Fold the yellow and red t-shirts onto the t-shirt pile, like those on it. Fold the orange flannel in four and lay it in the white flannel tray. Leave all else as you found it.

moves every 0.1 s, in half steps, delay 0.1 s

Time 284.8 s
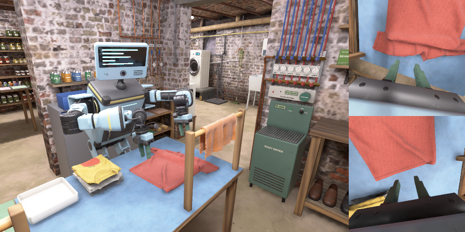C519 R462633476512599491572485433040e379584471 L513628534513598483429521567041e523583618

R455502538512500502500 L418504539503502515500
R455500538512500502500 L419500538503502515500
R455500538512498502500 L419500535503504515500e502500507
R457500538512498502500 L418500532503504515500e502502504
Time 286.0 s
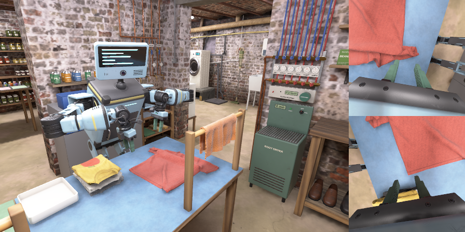C519 R439633496510599510573500432041e361587467 L472628553488598487429501571041e524585621

R503504500499498502500 L515508494503500500500
R503510500 L533516488504500498505
R504518498496498502500 L549524483502500497500
R505522497495496503500 L561528477504500495508
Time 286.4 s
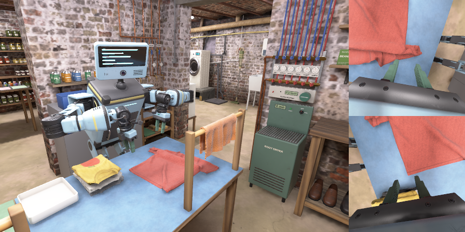C519 R440635496509599509574499433041e362588467 L478631551489599489429500571046e524587622

R507524498496496505500 L565532475505500494500
R507526498496496505500e514498501 L565532475505500494506
R504530498493494505500e519502502 L564534477505500494500
R505530497493494505500e517510501 L563538478505500494504e497506490
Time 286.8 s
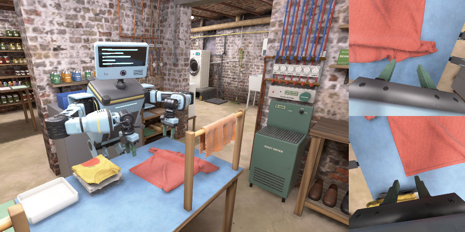C519 R441640495506600506576500435041e365588468 L491637546493599493429500571057e524589621

R507538498495496503500e514514501 L563542478506500492500
R507540498495496503500 L561542477506500492503
R505546497496496505500 L556550481505500494500
R507550498498496503500 L552552483504500495500
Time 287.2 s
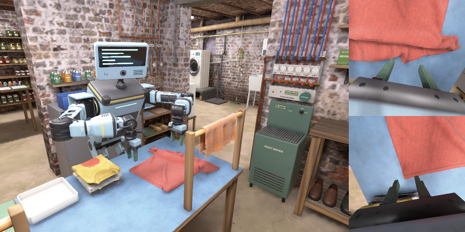C519 R442649495502600502578500438041e368591468 L504646541497600498429500571064e523592618

R506544499497496500500 L538544487502500497500
R504534498497496500500 L523532493502500497500
R501520498499498502500 L510518497
L503506500500500497503
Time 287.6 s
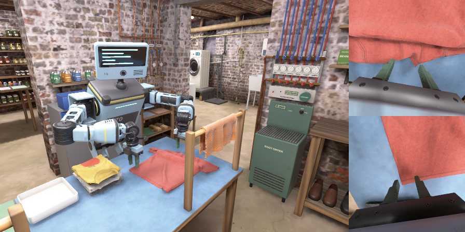C519 R444658494500600500580500440041e371596469 L512655538499600500429499571064e522596615

hold
hold
hold
hold
R501502498 L493502505500500500495
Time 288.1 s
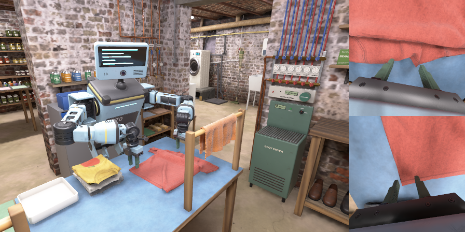C519 R443658494500600500580500440041e371596469 L512655538500600500430500571067e522596615

R501504498 L486506512500500500485
R501508498 L477510520
R500514497 L473516524500500500492
R498520499 L477526520
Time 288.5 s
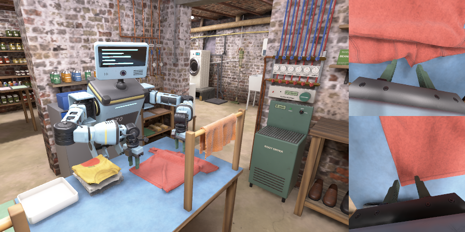C519 R444660494500600500580500440041e371597469 L507657542501600500430501571045e523598618

R498524499 L483534515
R500522500 L490530510
R501516498 L496524505
R501508498
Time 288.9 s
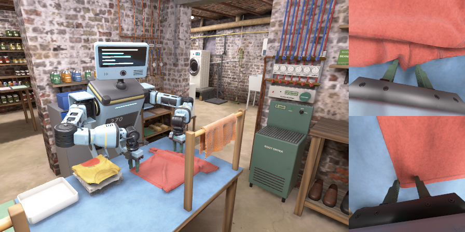C519 R444664494500600500580500440041e371599469 L505663545500600500429500571045e523600619

R500502500500500500497 L500504500500500500497
R500500500500500500496
R500502500500500500509 L500500500
L500500500500500500496
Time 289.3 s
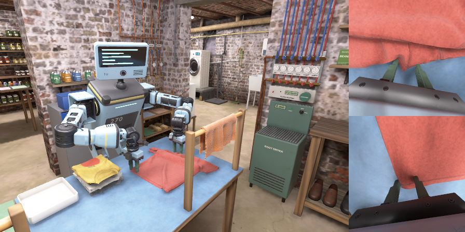C519 R444665493500600500580500440037e371599469 L505664545500600500429500571045e523601619

L500500500500500500508
R500500500
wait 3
R500502500
R500504500 L500502500e500496497
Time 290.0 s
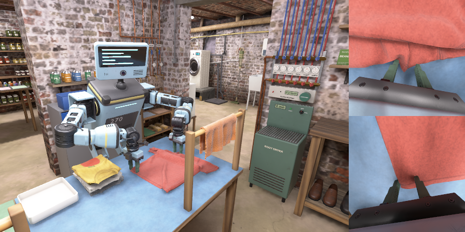C519 R444665494500600500580500440040e371599469 L505664545500600500429500571043e523601619

Le500496497
hold
hold
R500502500500500500494 L500502500500500500494
hold
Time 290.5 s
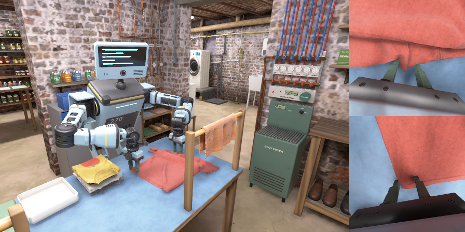C519 R444665494500600500580500440040e371599469 L505664545500600500429500571043e523601619

hold
hold
R500502500500500500496 L500502500502500501496
hold
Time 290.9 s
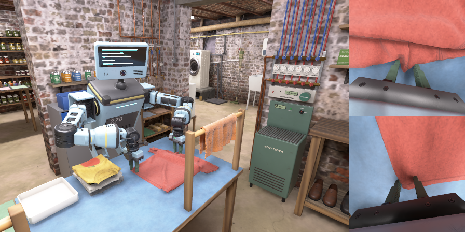C519 R444665493500600500580499440030e371599469 L505664545500600500429500571034e523601619

L500502500500500500500
R499502502502500501500
R499502502502500501495 L500502500500500500494
hold
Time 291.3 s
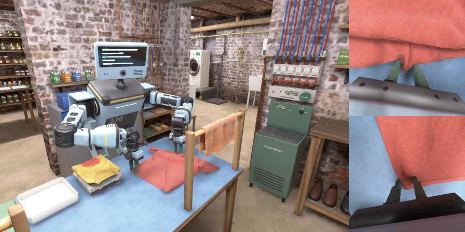C519 R444665494500600500580500440025e371599469 L505664545500600500429500571028e523601619

hold
hold
R500502500500500500496 L500502500500500500496
hold
hold
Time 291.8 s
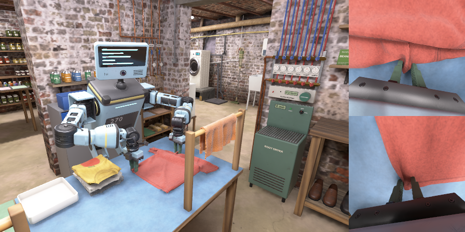C519 R444665494501600500580499440022e371599469 L505664545500600499429501571024e523601619

hold
R500502500500500500495 L500502500502500501494
hold
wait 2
R500502500502500501495 L500502500500500500495
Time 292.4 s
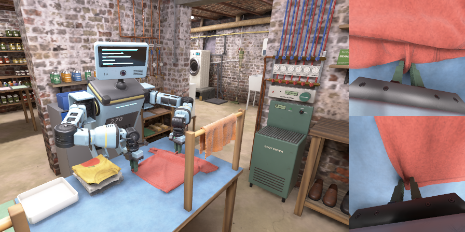C519 R444665494501600500580499440017e371599469 L505664544500600500429500571018e523601619

hold
hold
hold
R500502500500500500497 L500502500500500500496
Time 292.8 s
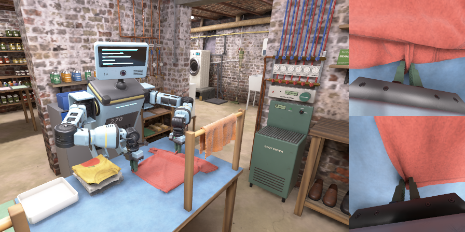C519 R444665494500600500580500440012e371599469 L505664544500600500429500571013e523601619

R500502500500500500505
R500502500500500500509
hold
R500502500500500500497 L500502500500500500497
hold
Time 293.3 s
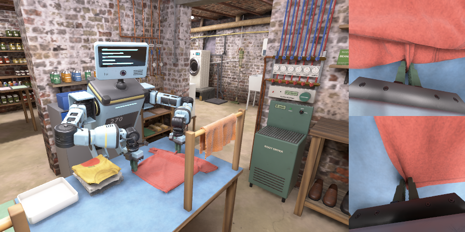C519 R444665494501600500580500440009e371599469 L505664544500600499429500571005e523601619

L500502500502500501503
hold
L500502500500500500495
hold
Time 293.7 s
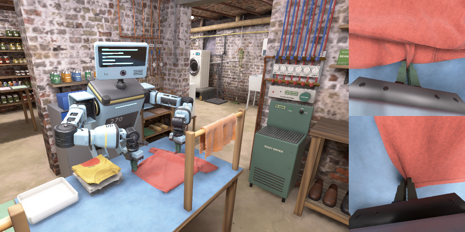C519 R444665494501600500580499440005e371599469 L505664544500600500429500571006e523601619

hold
hold
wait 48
R497500500 L499492502499500502500
R495498503500502500500 L500478503498500503500
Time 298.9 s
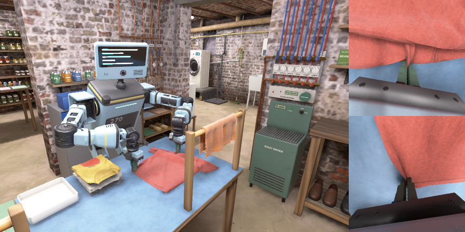C519 R444665494501600500580499440005e371599469 L505664544500600499429500571004e523601619

R491494505 L501464506496500505500
R485490509500504500500e490488497 L503456510493500505500
R483490512 L504452514492500507500
R480492512500504500500 L504452518493500509500e508478532
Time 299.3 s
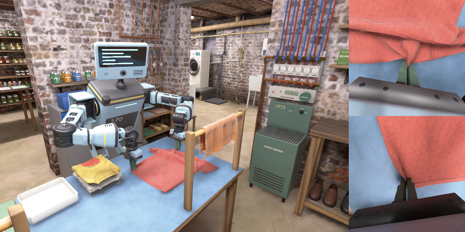C519 R441663495501600500579499438005e369598468 L505656546496600495429501571004e525598625

R476496514502506501500 L502454520493500509500
R475496516502506501500 L504456521491500508500
R474496517499508502500 L506460525491500508500
R469496519499508502500 L506460531490500510500
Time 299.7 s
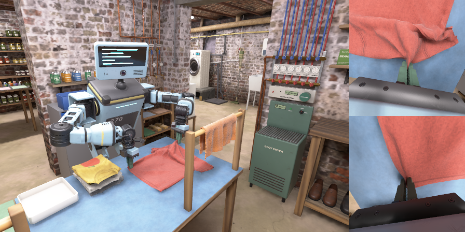C519 R437662498500600500577500436005e366598468 L506647550491599490429500571004e526595631

R467498520500508500500 L507464533493500509500
R468498518500508500500 L505468532494500508500
R475500516500506500500 L505474527495500506500
R481500511500504500500 L504482521496500505500
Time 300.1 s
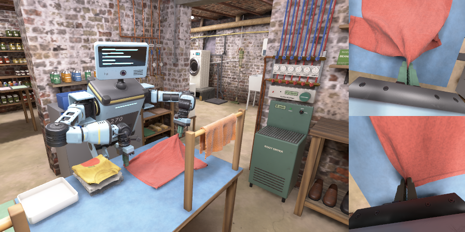C519 R429662503500600500572499430005e361598468 L507638558484597483429500571004e527593644

R489500507 L503490510498500503500
hold
hold
hold
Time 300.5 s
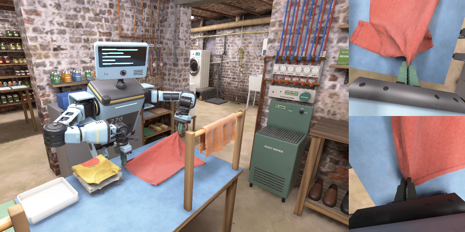C519 R427662504501600500571499430005e360598467 L507636560482597482429500571004e527593646

hold
hold
hold
hold
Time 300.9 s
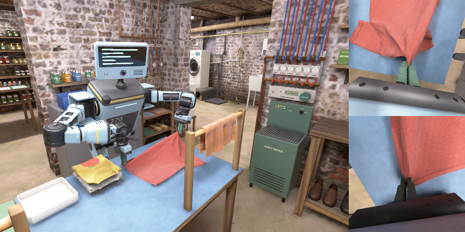C519 R427662504500600500571500430005e360598467 L507636560482597482429500571004e527593646

hold
R500500503 L498502509
R501500506500498500500 L496504518500498500500
R501500508500496500500 L492506527
R501500511500494500500 L490510533502498501500
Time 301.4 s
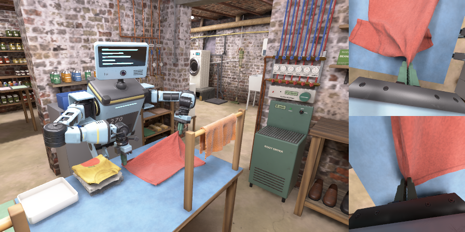C519 R427662504500600500571500430005e360598467 L507637561482597482429500570004e527593648

R501500511500494500500 L491516534502496501500
R501500511500494500500 L490520533500496503500
R500500510500494500500 L491522531500496503500
R498500509500494500500 L493524528502494501500e495500532
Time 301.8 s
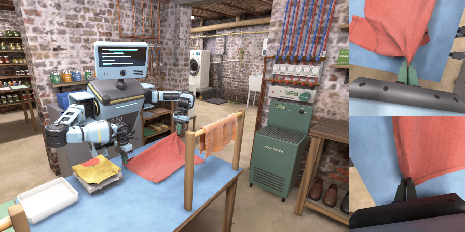C519 R428662507501600500575499434005e362598468 L504641569481596481427499568004e526595657

R499500507 L494530523502494501500
R499500507502496501500 L495530519500496500500
R499500504502496501500 L498526516500496500500
R500500503500496500500 L498518512
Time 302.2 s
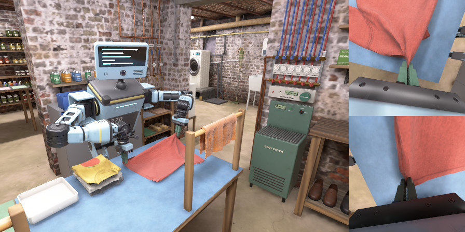C519 R428662509500600500577500436005e363598468 L503646574482596481425498566004e525596661

L499510504
hold
L500500500
hold
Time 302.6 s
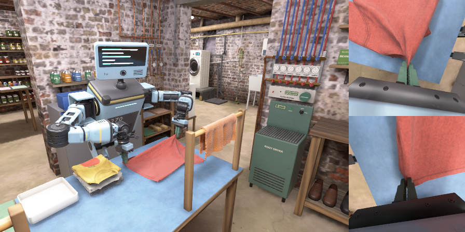C519 R428662509500600500578500437005e363598468 L503649575482597481424498565004e524597662

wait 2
R498500499 L500502500
L498508499502498497500
R497500498 L500518497505498497500
R494500495 L499528494508500493500
R493500492 L499536494509500492500
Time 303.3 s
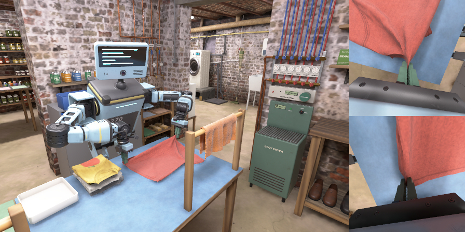C519 R427662509500600500578500437005e362598468 L503651575483597483423498564004e525597661

R493500492 L499540494509500489500
R495500493500498500500 L501538493509500489500
R495500496 L502530494508500493500
R497500498500498500500 L501522496507500495500
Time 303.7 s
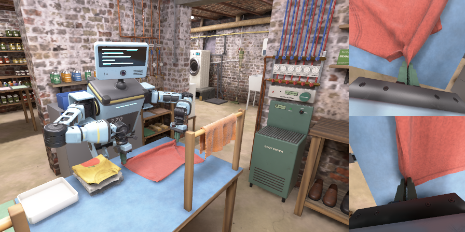C519 R426662507500600500579500438005e360598468 L503660573491599490423499564004e526601653

L501512498
hold
hold
hold
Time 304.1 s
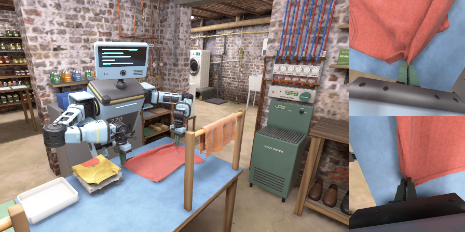C519 R425662507500600500579500439005e359598467 L503662573493599492423499564004e526601652

hold
L500500500500500500510
L500498500500500500516
L500496500
L500496500500500500506
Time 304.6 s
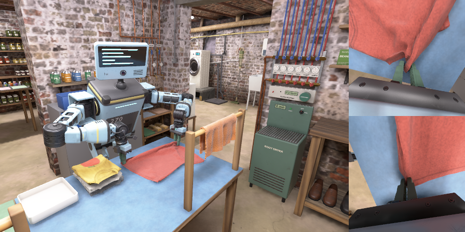C519 R425662507500600500579500439005e359598468 L503662573493599492423499564020e526601652

L500496500
hold
hold
hold
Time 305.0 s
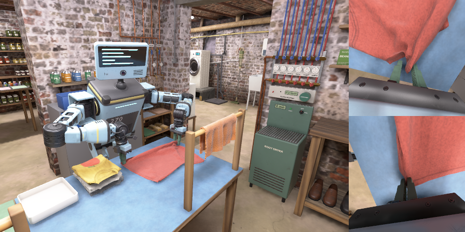C519 R425662507500600500579500439005e359598467 L503661573493599493423499564026e526601652

L498480499500500500503
L494460501500500500509e503478500
Re501494498 L482440501e502468497
L467430500500500500503
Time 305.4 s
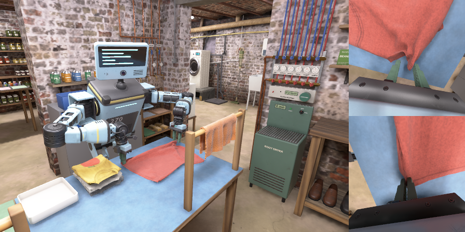C519 R425662507500600500579500439005e359598467 L502655573493599493423499564035e526599652

L447436493501500498500
L429454490504500498500
L419470487
L419478487501500498500
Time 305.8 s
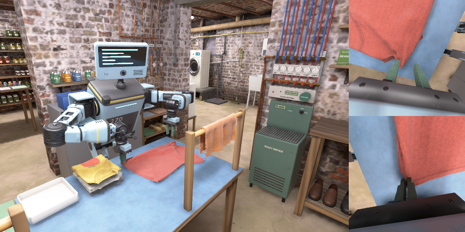C519 R425662507500600500579500439005e360597467 L487642571494600494423500564038e527593643

L432486489501500498500
L452492493503500500503e498488458
L474496495
hold
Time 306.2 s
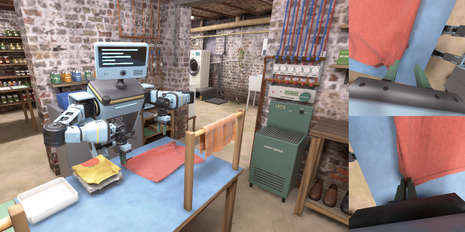C519 R425662507500600500579500439005e360597467 L477640570496600495423500564041e527591634

hold
hold
hold
hold
L497502500498492499500
